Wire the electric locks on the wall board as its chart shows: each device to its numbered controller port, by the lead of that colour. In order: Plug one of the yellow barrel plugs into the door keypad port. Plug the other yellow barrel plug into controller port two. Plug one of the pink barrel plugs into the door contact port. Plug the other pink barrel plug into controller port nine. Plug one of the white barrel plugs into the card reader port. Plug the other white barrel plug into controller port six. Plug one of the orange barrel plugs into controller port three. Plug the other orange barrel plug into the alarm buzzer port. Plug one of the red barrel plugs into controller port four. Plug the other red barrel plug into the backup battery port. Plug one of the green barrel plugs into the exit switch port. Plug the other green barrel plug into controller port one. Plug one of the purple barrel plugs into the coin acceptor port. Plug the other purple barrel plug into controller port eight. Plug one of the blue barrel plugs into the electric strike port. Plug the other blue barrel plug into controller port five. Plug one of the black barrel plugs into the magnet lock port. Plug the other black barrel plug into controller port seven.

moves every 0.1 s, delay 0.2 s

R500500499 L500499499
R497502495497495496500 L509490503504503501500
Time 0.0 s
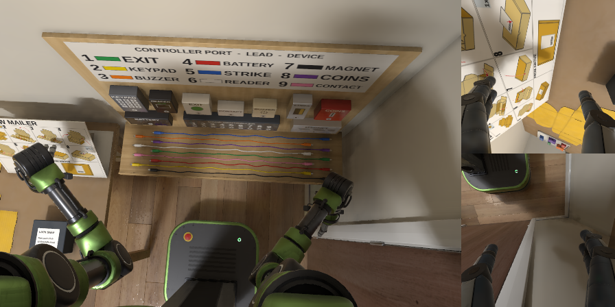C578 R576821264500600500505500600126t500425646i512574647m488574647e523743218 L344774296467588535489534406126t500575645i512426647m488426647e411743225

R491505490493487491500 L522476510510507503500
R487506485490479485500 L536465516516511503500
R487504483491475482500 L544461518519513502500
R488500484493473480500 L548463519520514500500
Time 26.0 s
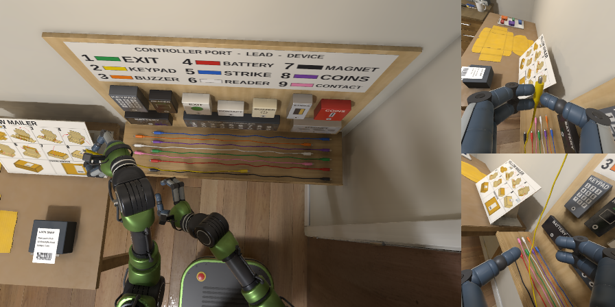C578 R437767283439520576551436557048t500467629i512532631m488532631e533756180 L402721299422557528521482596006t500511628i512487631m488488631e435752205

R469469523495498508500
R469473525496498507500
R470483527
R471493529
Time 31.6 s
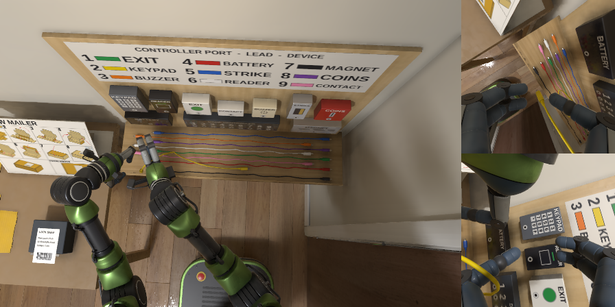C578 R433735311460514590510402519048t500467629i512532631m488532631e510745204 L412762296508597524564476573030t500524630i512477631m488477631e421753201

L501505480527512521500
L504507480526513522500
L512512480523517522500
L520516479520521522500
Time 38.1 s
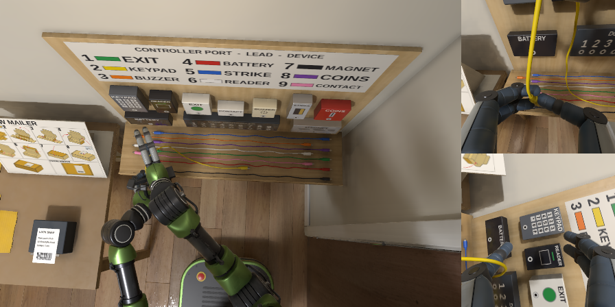C578 R433735310460514590510402519081t500450647i512548647m488548647e510745204 L430775294494551586599514499000t500507626i512495630m488488631e433757163

hold
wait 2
R505503498495502502500
R514509495488505506500t500500501
R522514494481509510500
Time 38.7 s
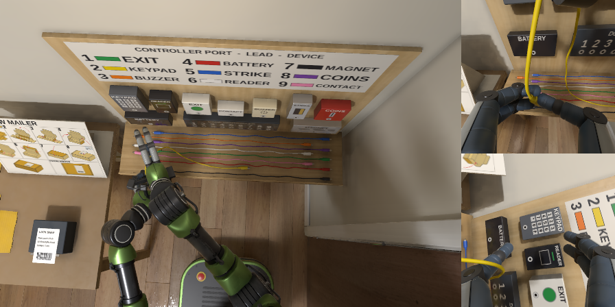C578 R433735310460514590510402520080t500451645i512548647m488548647e510745204 L430775294494551586599514499000t500507626i512495629m488488631e433757163

R527518493477511512500
R528519492475511512500
R529520492474511511500
R529522489475511512500 L499493500505502503500
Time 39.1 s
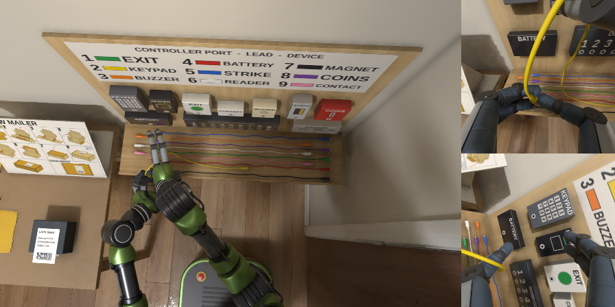C578 R441741309467532589526412541080t500451646i512548647m488548647e512745205 L430775294494551586599514499000t500507626i512495629m488488631e433757163

R529524485478512515500 L496482501513506510500
R527525478482514518500 L493472503520509516500
R525525473486516521500 L491465504525511519500
R522524470490517522500 L490464505526511520500
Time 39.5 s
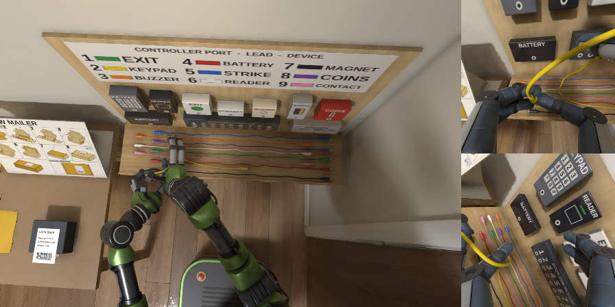C578 R450749305472549583542429556080t500451646i512548647m488548647e516746205 L429772295494543590598520497000t500507626i512496629m488488631e434757162

R520524469491517523500 L490463505526510521500
R518524469491517523500 L490464505526509522500
R518523469491517523500 L489464506526508523500
R518523469490517523500 L489464506526508523500
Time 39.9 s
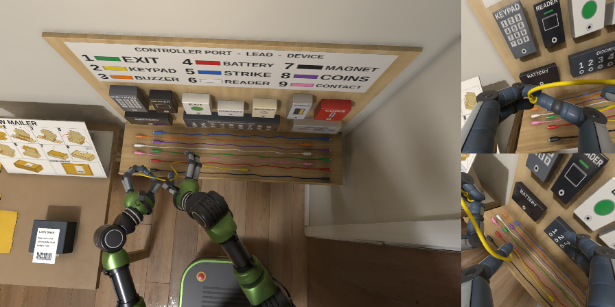C578 R457757296475553581569451554080t500451646i512548647m488548647e524752195 L425759297500514599590544494000t500507626i512496629m488488631e435757161

R518522470490516523500 L489463506526507524500
R515518476491513519500t500507495i500492494m500492494 L491462506526505524500
R509511485495508512500t500511490i500488490m500488490 L492460505526503524500
Rt500513485i500487485m500487485 L492457505526501523500
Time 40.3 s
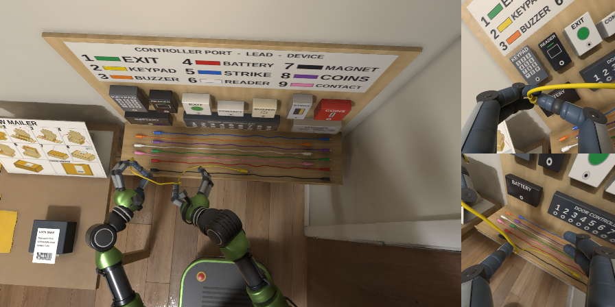C578 R463765286476556579588478542079t500451646i512548646m488548646e534756181 L422746300509485599574567503000t500507626i512496629m488488631e435757164

Rt500512488i500488489m500488489 L493455505526499523500
Rt500512493i500489494m500489494 L494452505526496523500
R500499499500500500500t500499500i500501500m500501500 L496448505526494522500
Rt500504498i500497499m500497499 L498445504527492521500
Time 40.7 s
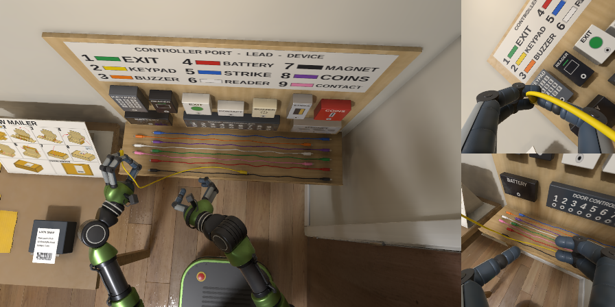C578 R464767283476557578591486539046t500468631i512530632m488530632e537757176 L419731302518460590553581525000t500507626i512496629m488488631e433757169

Rt500504499i500496499m500496499 L499443503527490520500
R496500498t500503499i500497499m500497499 L499443503526489519500
R487501496500500502500t500504499i500497499m500497499 L499441502524489517500
R479503494500501503500t500503500i500497500m500497500 L499443501521490515500
